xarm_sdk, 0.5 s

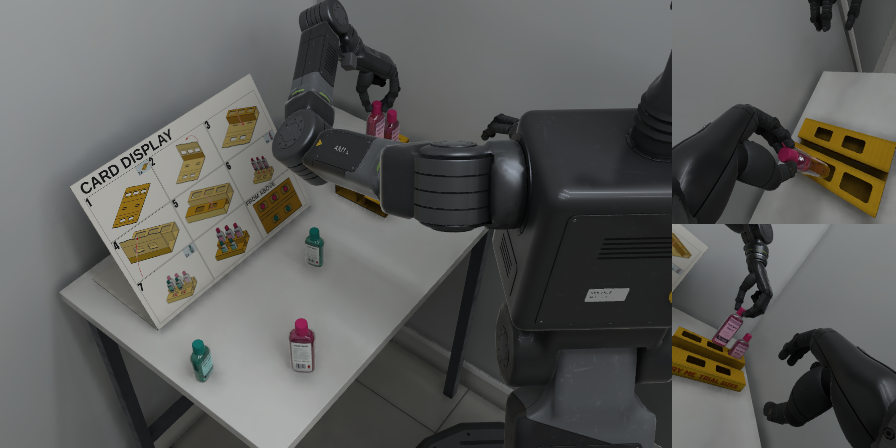R 418 44 172, 55 36 -75, 63 41 66, 60, tips 15 9 124, 24 84 125, 6 84 125, -9 40 66, -21 39 59. L 559 268 184, -1 0 -100, -24 97 0, 14, tips 14 -32 124, 24 -61 125, 6 -61 125, -10 -43 56, -22 -42 51. Base. Camera -649 392 1074, 70 -2 -71, -3 -100 0
right.set_servo_cartesian([418.0, 44.2, 171.8, 138.9, 0.0, 123.0])
right.set_gripper_position(527)
right.move_thumb(15.0, 9.4, 124.3)
right.move_index(23.6, 84.2, 125.2)
right.move_middle(6.2, 83.8, 124.9)
right.move_ring(-9.5, 40.2, 65.5)
right.move_little(-21.4, 39.1, 59.4)
left.set_servo_cartesian([559.2, 268.1, 183.5, 180.0, -0.6, -166.3])
left.set_gripper_position(127)
left.move_thumb(14.3, -31.8, 124.5)
left.move_index(23.7, -61.0, 125.2)
left.move_middle(5.7, -61.4, 125.4)
left.move_ring(-9.8, -43.0, 56.0)
left.move_little(-21.7, -41.9, 50.7)
base.move(0.0, 0.0, 0.0)

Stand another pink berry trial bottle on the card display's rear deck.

right.set_servo_cartesian([417.3, 44.3, 172.1, 138.9, -0.1, 123.0])
right.set_gripper_position(526)
right.move_thumb(15.2, 9.6, 124.3)
right.move_index(23.6, 84.7, 125.2)
right.move_middle(6.1, 84.0, 124.9)
right.move_ring(-9.5, 40.3, 65.6)
right.move_little(-21.0, 38.4, 58.8)
left.set_servo_cartesian([561.8, 270.0, 182.1, 179.7, -0.2, -167.2])
left.set_gripper_position(4)
left.move_thumb(15.3, -44.1, 120.6)
left.move_index(22.8, -56.0, 123.7)
left.move_middle(5.5, -55.3, 123.1)
left.move_ring(-10.0, -42.9, 55.9)
left.move_little(-21.1, -41.5, 51.0)
base.move(0.1, 0.0, 0.0)
